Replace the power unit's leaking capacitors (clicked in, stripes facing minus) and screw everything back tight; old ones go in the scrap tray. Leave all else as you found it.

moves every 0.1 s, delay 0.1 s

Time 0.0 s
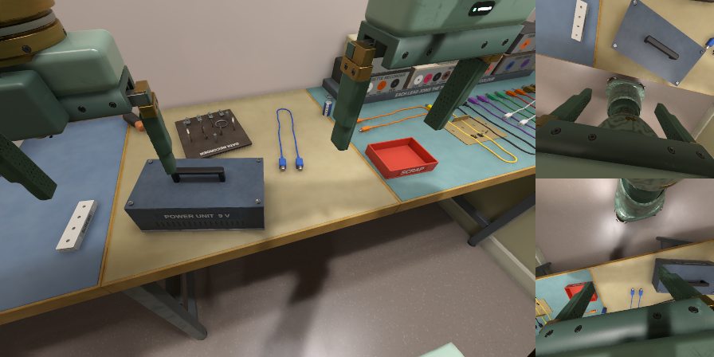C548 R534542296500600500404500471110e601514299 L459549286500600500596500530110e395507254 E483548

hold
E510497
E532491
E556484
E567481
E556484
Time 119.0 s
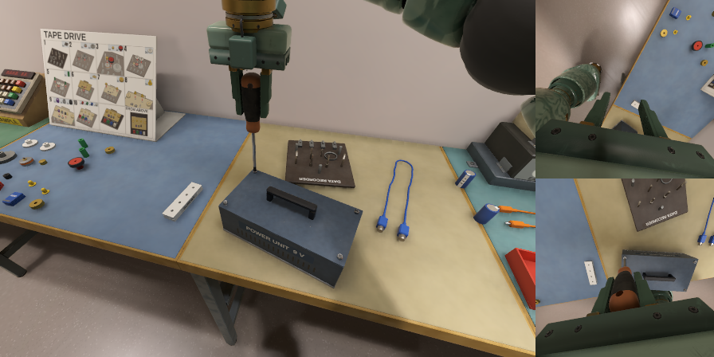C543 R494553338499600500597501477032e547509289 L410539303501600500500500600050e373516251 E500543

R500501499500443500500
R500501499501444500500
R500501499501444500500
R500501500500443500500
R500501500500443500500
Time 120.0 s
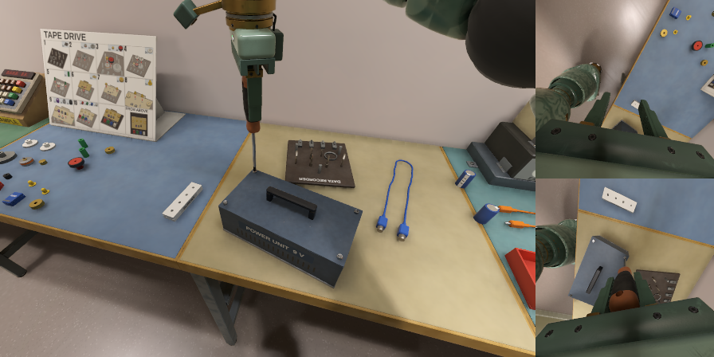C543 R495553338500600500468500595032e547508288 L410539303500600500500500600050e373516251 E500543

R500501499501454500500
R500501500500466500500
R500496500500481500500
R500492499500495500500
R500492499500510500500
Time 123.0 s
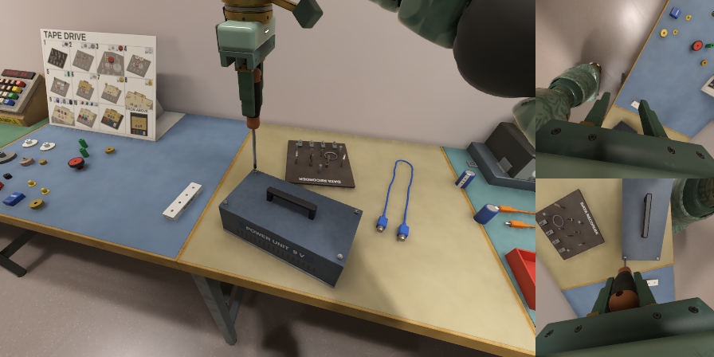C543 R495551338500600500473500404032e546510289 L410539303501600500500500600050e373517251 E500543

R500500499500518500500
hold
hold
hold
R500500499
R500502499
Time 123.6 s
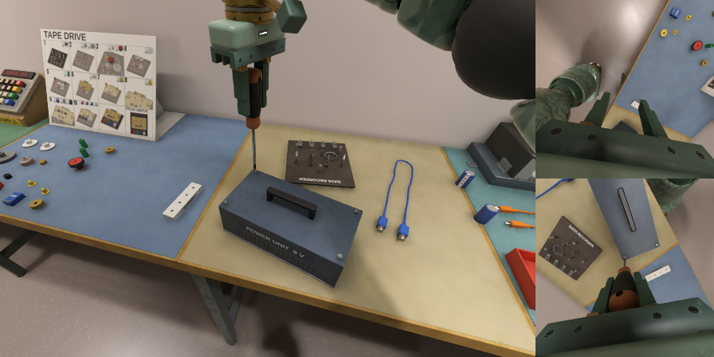C543 R495551338500600500438500422032e546510289 L410539303501600500500500600050e373517251 E500543

R500505500
R501506500500499500500
R501504499500489500500
R500501499501476500500
R500501499501462500500
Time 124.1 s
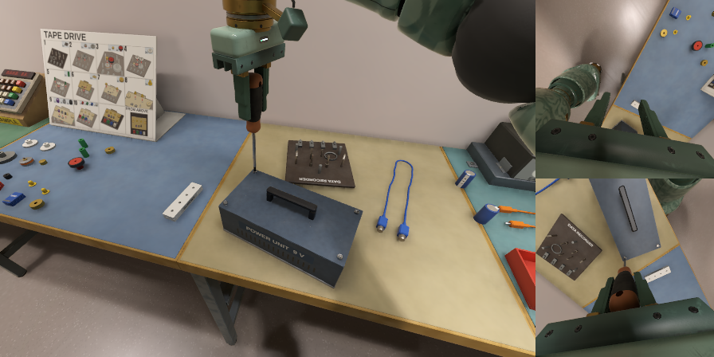C543 R495553338499600500442500418032e548511290 L410539303501600500500500600050e373517251 E500543

R500501500500451499500
R500501500500445499500
R500501499501443500500
R500501499501443500500
R500501499501443500500
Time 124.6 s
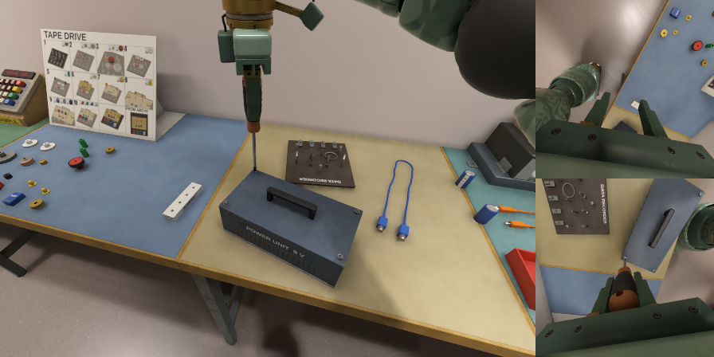C543 R495553338500600500523500403032e547510290 L410539303501600500500500600050e373517251 E500543

R500501499500443499500
R500501499501443499500
R500501499501444500500
R500501499500443500500
R500501500500443500500
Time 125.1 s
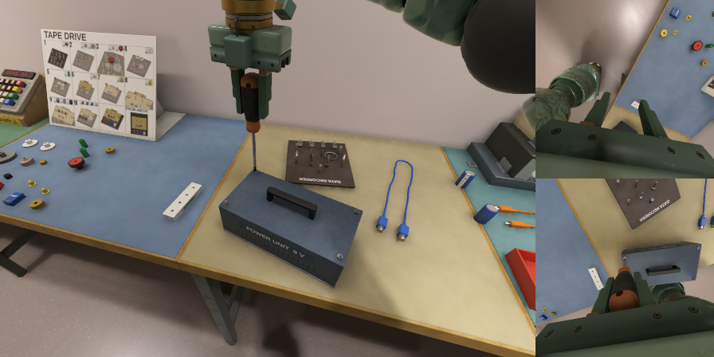C543 R494553338500600500595501468032e547509289 L410539303501600500500500600050e373517251 E500543

R500501499501443499500
R500501499501443500500
R500501500500443500500
R500501500500444500500
R500501499501444500500
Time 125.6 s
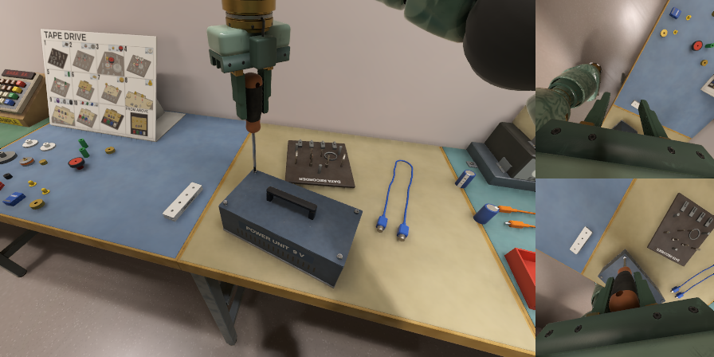C543 R494553338500600500583500555032e547508289 L410539303500600500500500600050e373517251 E500543

R501501499501443500500
R501501500500443500500
R500501500500443500500
R500501499501443500500
R500501499501443500500
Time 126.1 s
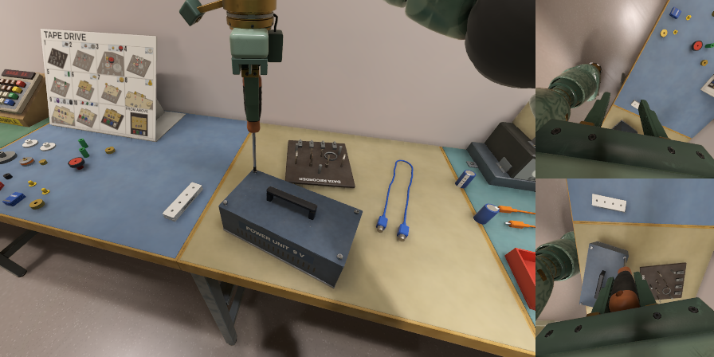C543 R495553338500600500488500599032e547508288 L410539303501600500500500600050e373517251 E500543

R500501500500445500500
R500501500500455499500
R500500499501467500500
R500496499500481500500
R500492500500494500500
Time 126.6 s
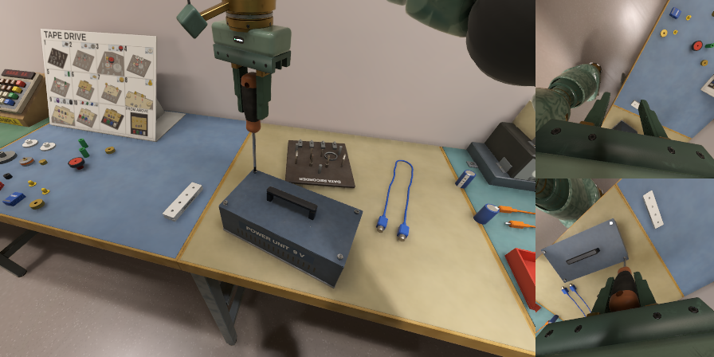C543 R495553338500600500418500557032e547507288 L410539303501600500500500600050e374517251 E500543

R500492499500510500500
R500496499500524500500
R501499499500538500500
R500500499499549500500
R500499499499554500500
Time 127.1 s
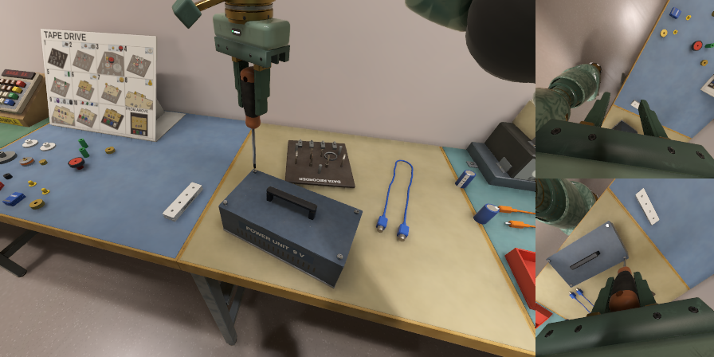C543 R495551338500600500434500576032e546506287 L410539303500600500500500600050e373517251 E500543

R500499499500556500500
R500499499500556500500
R500499500500556501500
R500499500499556501500
R500499499499556500500
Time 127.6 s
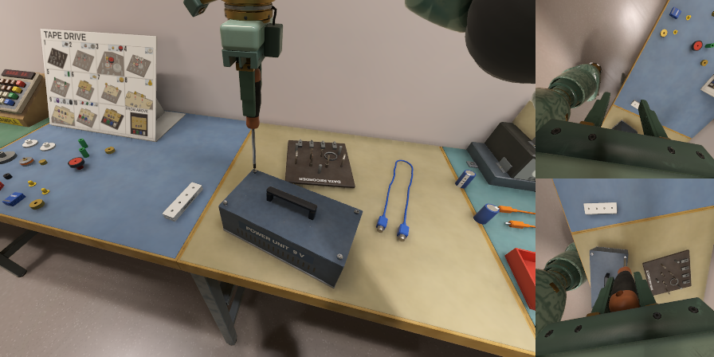C543 R494551338500600500528500596032e546507287 L410539303500600500500500600050e373517251 E500543

R500499499499556500500
R500499499500556500500
R500500500500556500500e500504503
R500500500499556500500
R500500500499556500500
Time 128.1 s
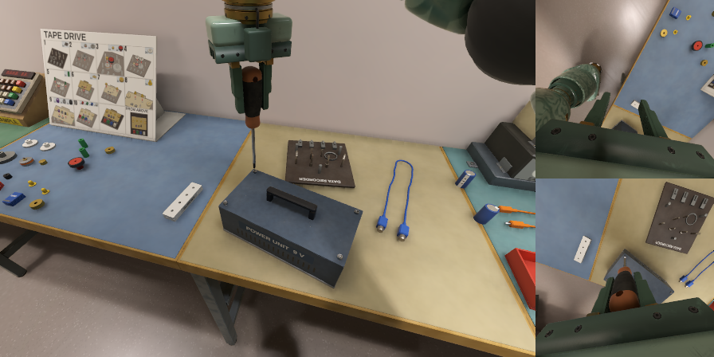C543 R494550338500600500593500537032e546507288 L410539303501600500500500600050e373517251 E500543

R500499499499555500500
R500499498500555500500
R501499499500556500500
R501499500499556500500
R501499500499556500500
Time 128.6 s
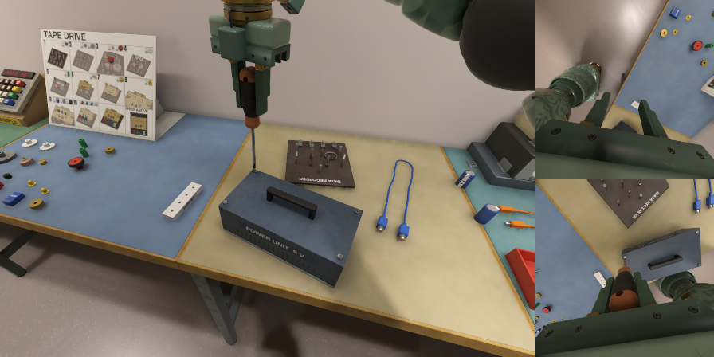C543 R494550338500600500575500433032e546508288 L410539303501600500500500600050e373516251 E500543

R500499499499556500500
R500499499499556500500
R501499499499556500500
R500500499500554500500
R500500499500545500500
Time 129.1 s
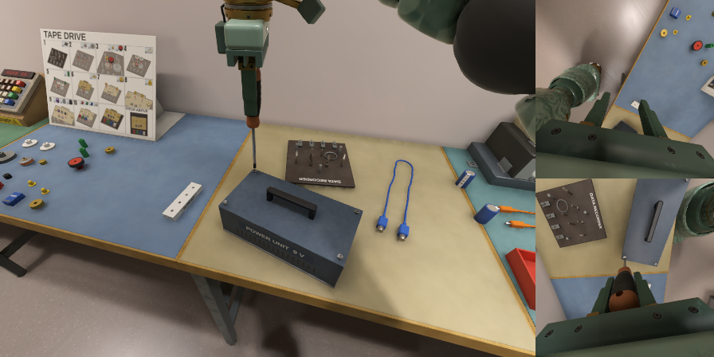C543 R494550338500600499483500401032e545509289 L410539303500600500500500600050e373516251 E500543

R501499499500533500500
R501499500500518501500
hold
R500499499500501500500
hold
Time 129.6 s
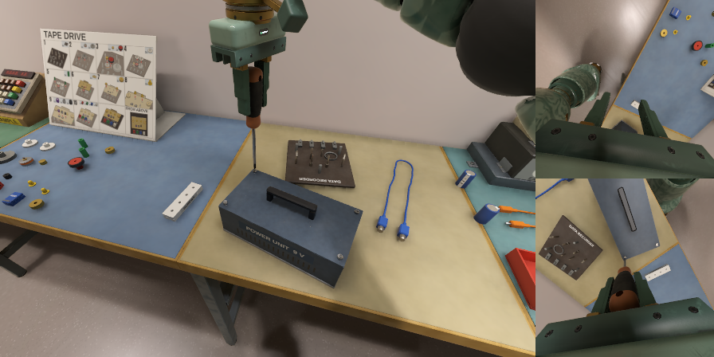C543 R495551338499600500438500422032e547509289 L410539303500600500500500600050e373516251 E500543

hold
R500500499
R500502499
R500505499
R500507499500498500500
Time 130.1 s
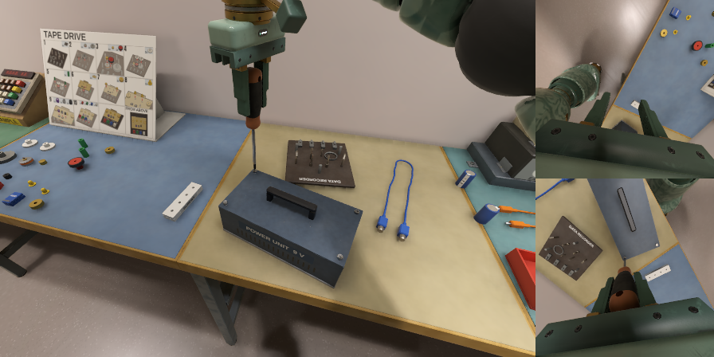C543 R494551338500600500437500422032e546510289 L410539303501600500500500600050e373516251 E500543

R501505499500489500500
R501501500500477500500
R500501500500462500500
R500501500500450499500
R500501499501444499500
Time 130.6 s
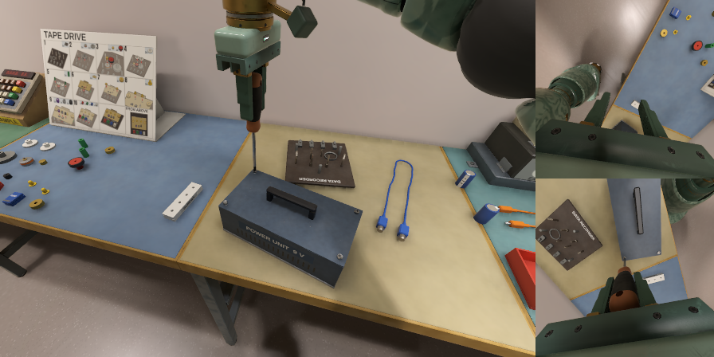C543 R495553338499600500464500407032e547510290 L410539303501600500500500600050e373517251 E500543

R500501499501444500500
R500501499501444500500
R500501500500443500500
R500501500500443500500
R500501499501443500500
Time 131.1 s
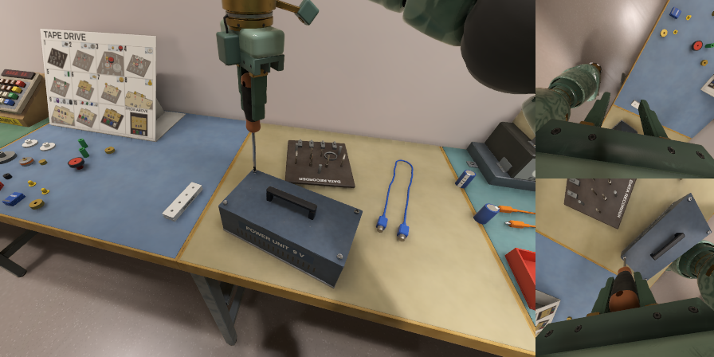C543 R494553338499600500559500420032e547509289 L410539303500600500500500600050e373516251 E500543

R500501499501443500500
R500501499501443500500
R500501500501444499500
R500501499501444500500
R500501500500443500500
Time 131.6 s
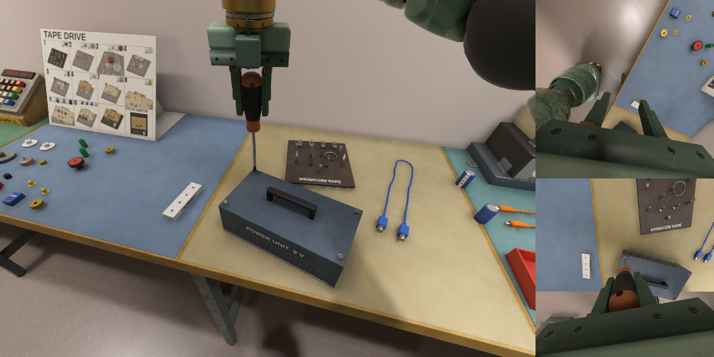C543 R494552338500600500600500508032e547508288 L410539303501600500500500600050e373516251 E500543

R500501500500443500500
R500501499501443500500
R500501499501443500500
R500501499501443500500
R500501500500444500500
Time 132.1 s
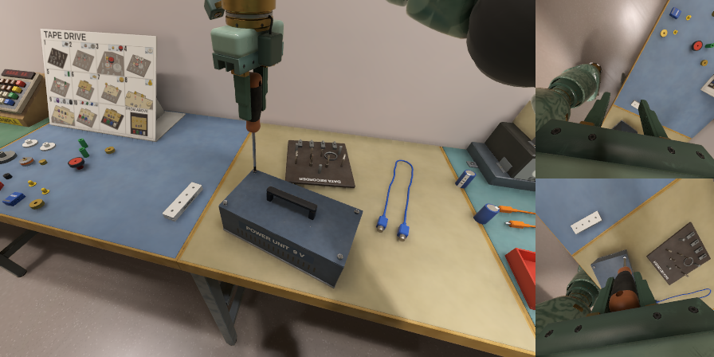C543 R495552338500600500546500589032e547508288 L410539303500600500500500600050e373517251 E500543

R500501500500444500500
R500501499500443500500
R500501499501443500500
R500501499500445500500
R500501500500455500500
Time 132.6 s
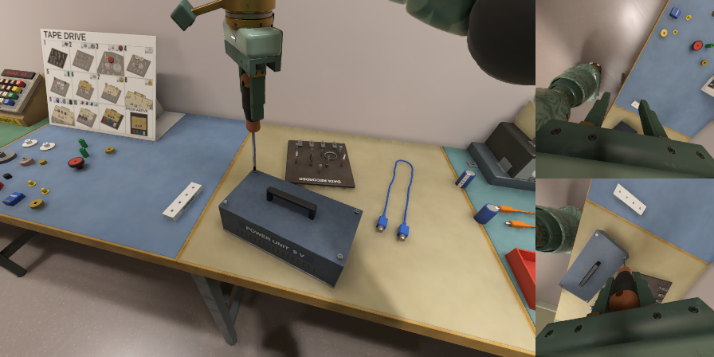C543 R495552338500600500450500586032e547507288 L410539303500600500500500600050e373516251 E500543

R500500499500467500500
R500496499500481500500
R500492499500494500500
R500492499500510500500
R500496499500524500500
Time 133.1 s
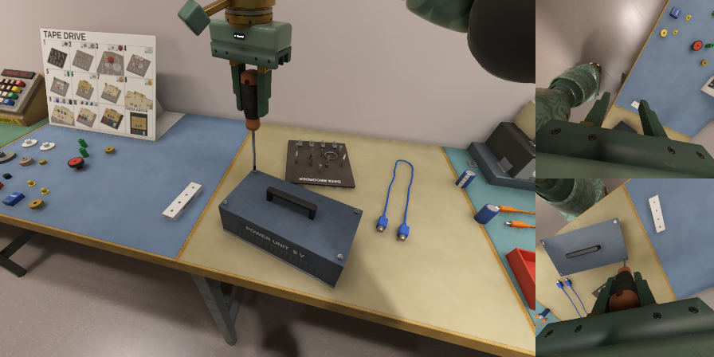C543 R494551338500600500414500552032e546506287 L410539303500600500500500600050e373516251 E500543

R501499500499538500500
R501499500499549500500
R500499499500554500500
R499499499500556500500
R500499499500556501500
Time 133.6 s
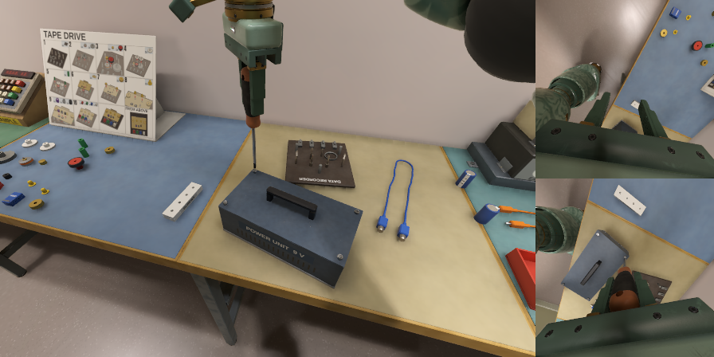C543 R495550338500600500468500595032e545506287 L410539303500600500500500600050e373516251 E500543

R500499499500556501500
R500499499499556500500
R500499500499556500500
R500500500499556500500
R501500500500555500500
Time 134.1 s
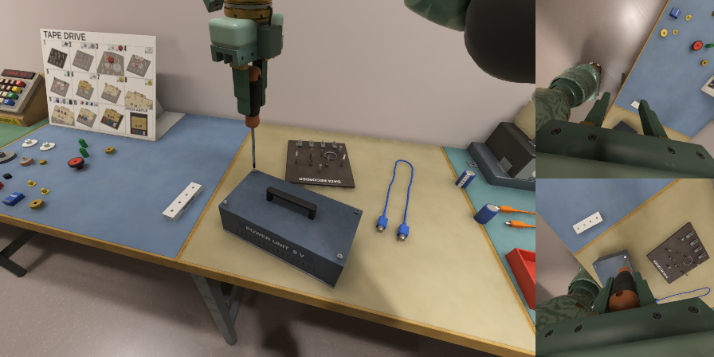C543 R494550338500600500564500577032e545507287 L410539303501600500500500600050e373516251 E500543

R501499499500556500500e503504503
R500499499499556500500
R500499500499556500500
R500499500499556500500
R500499499500556500500
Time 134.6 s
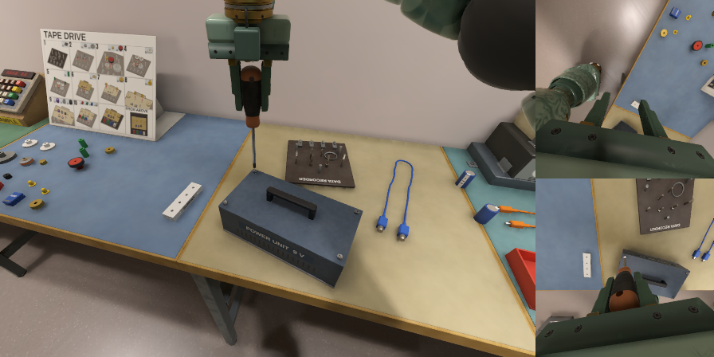C543 R494550338500600500599500488032e545508288 L410539303500600500500500600050e373516251 E500543

R501500499500556500500
R501500499499556500500
R500499499499556500500
R500499499499556500500
R500499499499556500500
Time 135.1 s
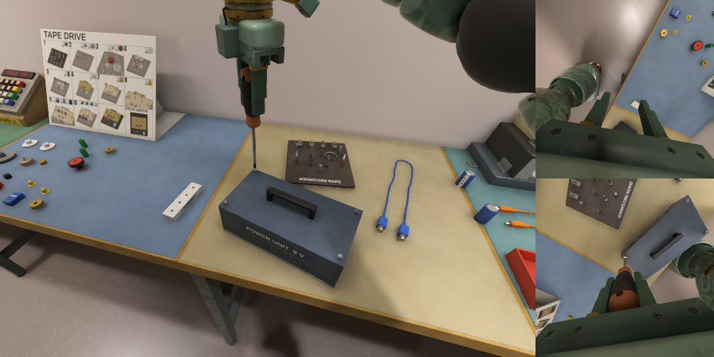C543 R494550338500600500542500409032e546509288 L410539303500600500500500600050e373516251 E500543

R501499499499556500500
R501499499500554500500
R501499499500544500500
R500499499500532500500
R500499499500518500500
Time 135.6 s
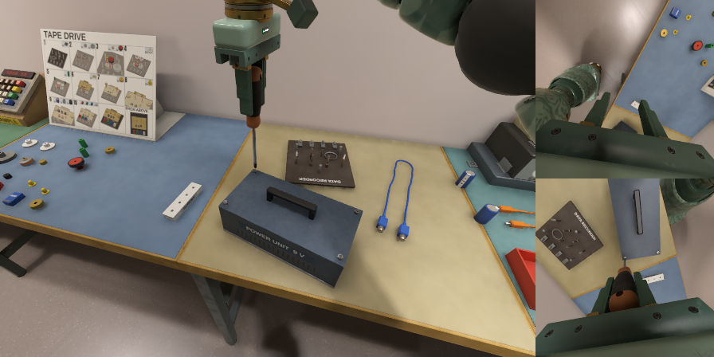C543 R495550338500600500451500413032e546509289 L410539303501600500500500600050e373517251 E500543

hold
hold
hold
R500501500
R500503500
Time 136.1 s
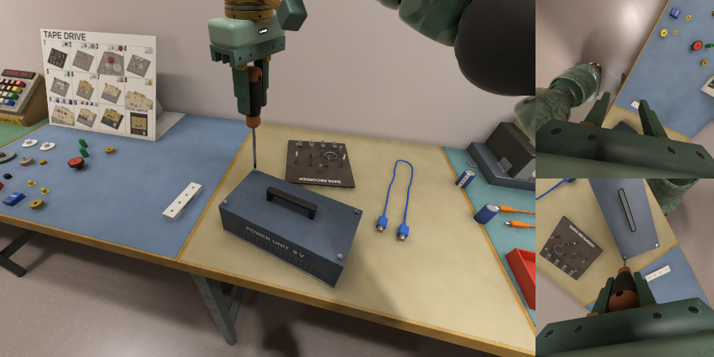C543 R495550338500600500438500422032e546509289 L410539303500600500500500600050e373517251 E500543

R500505499500501500500
R500506499500499500500
R500504499500489500500
R501502499500476500500
R500501499500460500500
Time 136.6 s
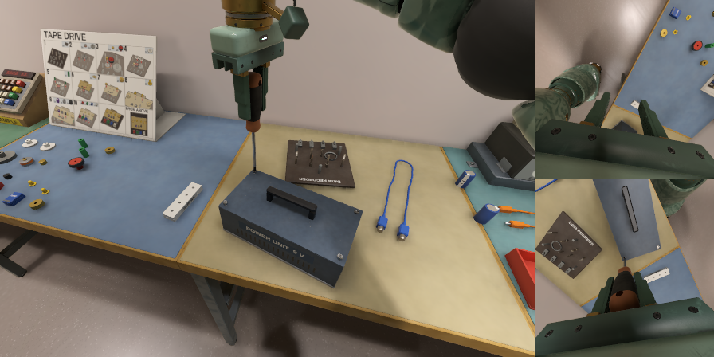C543 R494552338500600500446500416032e547510290 L410539303501600500500500600050e373517251 E500543

R500501500500449500500
R500501499501443500500
R500501499501442500500
R500501499501441500500
R499501500500442499500
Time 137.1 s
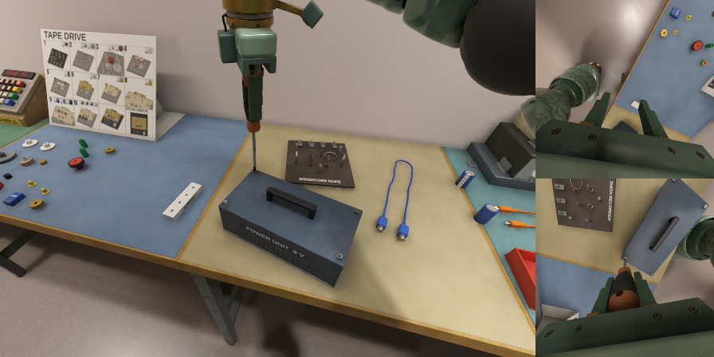C543 R495552338499600500536500407032e547509289 L410539303500600500500500600050e373517251 E500543

R499501500501442499500
R500501499501442500500
R500501499501441500500
R500501500500441500500
R500501500501442500500
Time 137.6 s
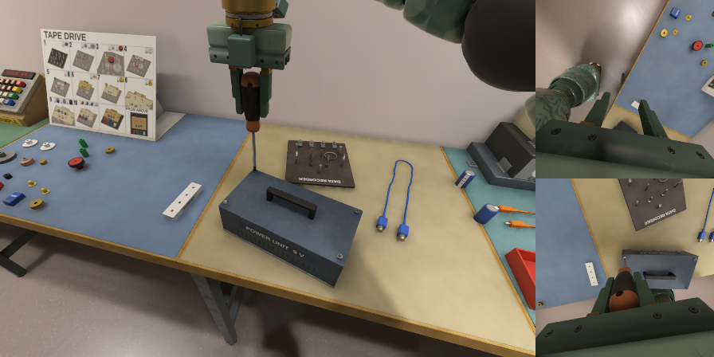C543 R494552338500600500599500484032e547509289 L410539303500600500500500600050e373517251 E500543

R500501499501442500500
R500501499501442500500
R500501500501442500500
R500501500501441500500
R500501500500443500500
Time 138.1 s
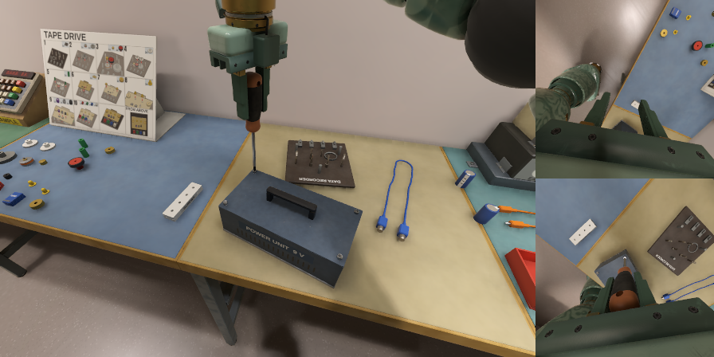C543 R494552338500600500572500570032e547508288 L410539303500600500500500600050e373517251 E500543

R500501500500453500500
R500501499501466500500
R500501499501481500500
hold
hold
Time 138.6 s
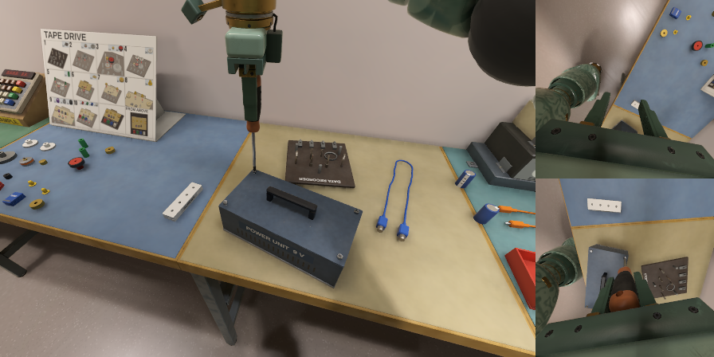C543 R495552338499600500507500600032e547507288 L410539303500600500500500600050e373517251 E500543

hold
R500498500
R500495500
R500491499
R500489499
R500489499
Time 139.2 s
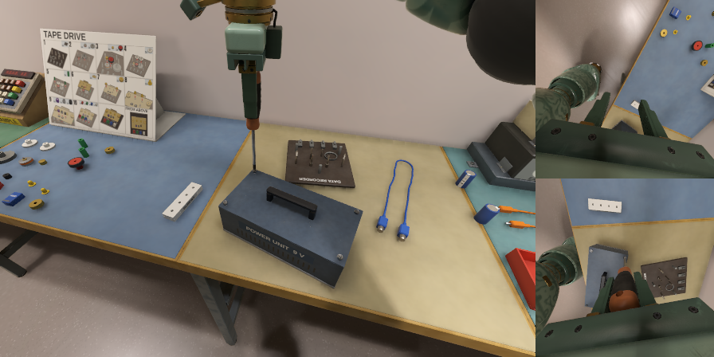C543 R494551338500600500507500600032e546507287 L410539303501600500500500600050e373516251 E500543

R501490499
R503493497500503500500
R509495494500510500500
R522496487499524500500
R535497481499538500500
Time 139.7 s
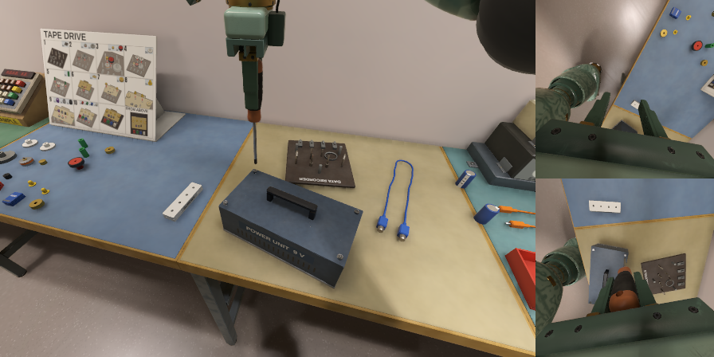C543 R495547337500600500510500599032e547504286 L410539303501600500500500600050e374516251 E500543

R541497477499546500500
R542498475499547500500
R541499475499547500500
R541499476499547500500e549501490
R542500476498548500500e546504489
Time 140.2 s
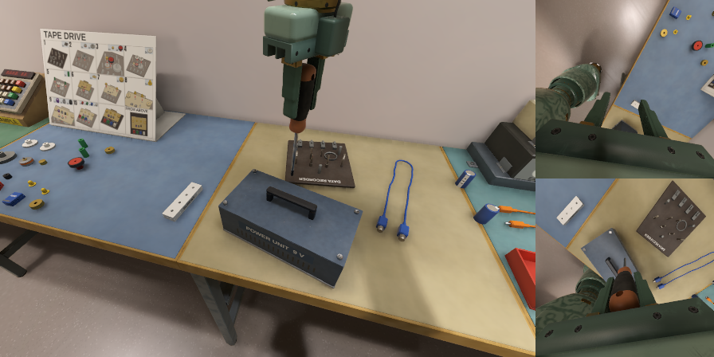C543 R513546327499600501573500569032e575500284 L410539303501600500500500600050e373517251 E500543

R542501476498548500500
R542501476499547500500
R539501477499545499500
R531502481499536499500
R521502487499525500500
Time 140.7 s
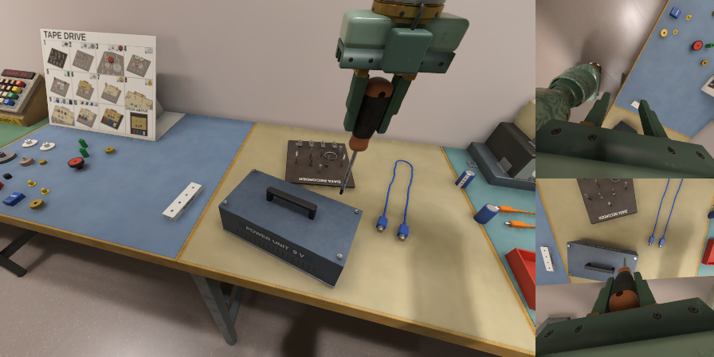C543 R536546314499600501599501483032e598503276 L410539303501600500500500600050e373517251 E500543

R511501493499513500500
hold
hold
hold
hold
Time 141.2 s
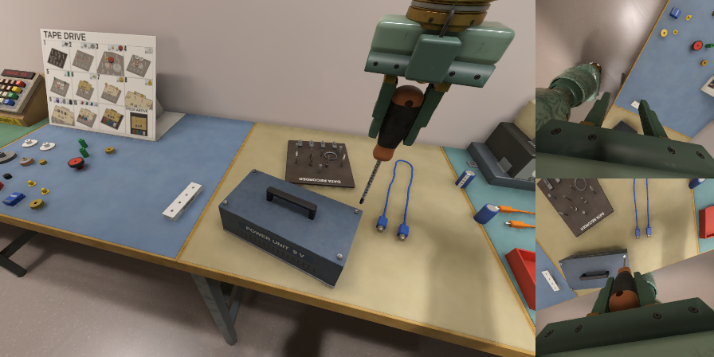C543 R542547311500600500592500461032e603504273 L410539303501600500500500600050e373517251 E500543

R500500500500511500500
R499501500500523500500
R499503500500537500500
R500504500500548500500
R501503499499553500500
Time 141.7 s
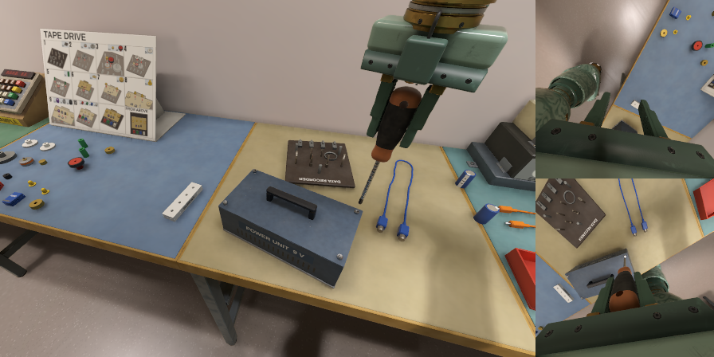C543 R542548311500600500581500442032e603505274 L410539303500600500500500600050e373516251 E500543

R500503499499554500500
R500504499499554500500
R500504500500552500500
R501503499500543500500
R501502499500532500500
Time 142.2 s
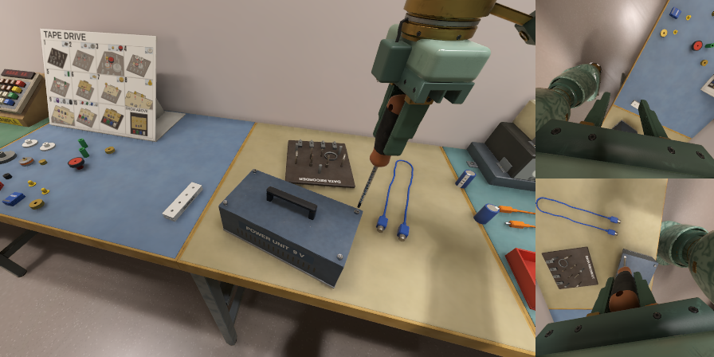C543 R542550311500600500499500400032e604508275 L410539303501600500500500600050e373516251 E500543

R500500499499518500500
hold
hold
hold
R500501499
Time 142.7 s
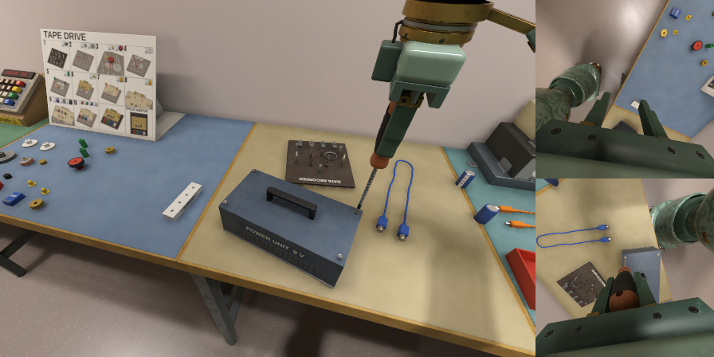C543 R542551311500600499461499408032e604509276 L410539303500600500500500600050e373516251 E500543

R499503499
R499506500
R500507500501498500500
R500504499501489500500
R500503500500477500500
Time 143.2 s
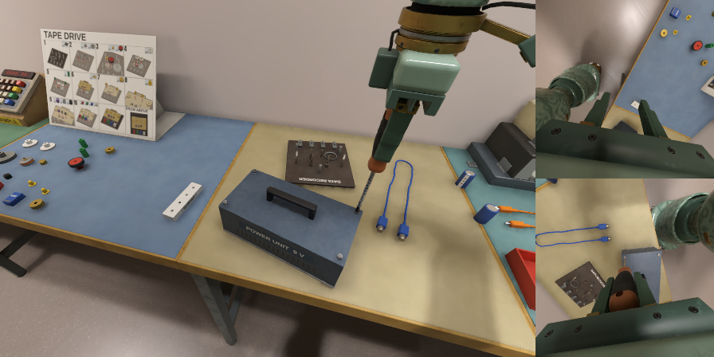C543 R542553311500600500464500407032e604511277 L410539303501600500500500600050e373517251 E500543

R500503500500462500500
R500503500500451500500
R501503499501445500500
R501503500501443500500
R501503500500443500500
